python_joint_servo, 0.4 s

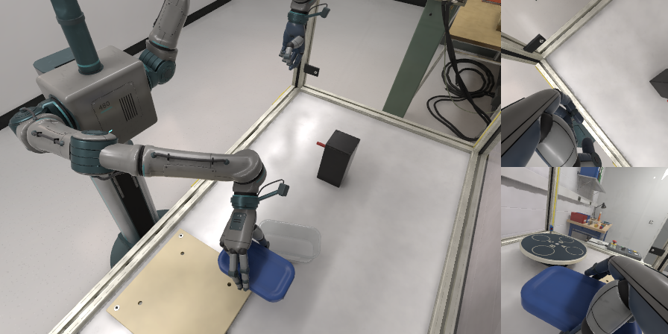R joints 108 1 60 49 35 108 -82, 740 -107 1031, 46 -9 -88, 16 -97 19, 91, tips 19 -2 123, 24 104 119, 5 102 123, -8 28 64, -17 31 57. L joints 169 22 -31 77 39 -109 97, 451 430 1176, 12 -81 -57, 6 -57 82, 10, tips 18 -27 104, 18 -68 105, 6 -36 86, -9 -31 79, -18 -32 70. Torso joints 783. Camera 913 -362 1715, -40 53 -75, 78 62 2
right.servo_j([1.878, 0.017, 1.049, 0.849, 0.613, 1.881, -1.427])
right.gripper.move(0.091)
right.move_thumb(0.019, -0.002, 0.123)
right.move_index(0.024, 0.104, 0.119)
right.move_middle(0.005, 0.102, 0.123)
right.move_ring(-0.008, 0.028, 0.064)
right.move_little(-0.017, 0.031, 0.057)
left.servo_j([2.954, 0.382, -0.546, 1.345, 0.678, -1.900, 1.696])
left.gripper.move(0.010)
left.move_thumb(0.018, -0.027, 0.104)
left.move_index(0.018, -0.068, 0.105)
left.move_middle(0.006, -0.036, 0.086)
left.move_ring(-0.009, -0.031, 0.079)
left.move_little(-0.018, -0.032, 0.070)
torso.move(0.783)

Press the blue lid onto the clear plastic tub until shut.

right.servo_j([1.833, 0.013, 1.227, 0.834, 0.641, 1.733, -1.476])
right.gripper.move(0.075)
right.move_thumb(0.019, 0.015, 0.124)
right.move_index(0.023, 0.097, 0.122)
right.move_middle(0.005, 0.093, 0.124)
right.move_ring(-0.008, 0.028, 0.062)
right.move_little(-0.016, 0.031, 0.057)
left.servo_j([2.954, 0.382, -0.547, 1.347, 0.677, -1.898, 1.694])
left.gripper.move(0.011)
left.move_thumb(0.017, -0.027, 0.104)
left.move_index(0.017, -0.068, 0.105)
left.move_ring(-0.009, -0.031, 0.078)
left.move_little(-0.018, -0.032, 0.071)
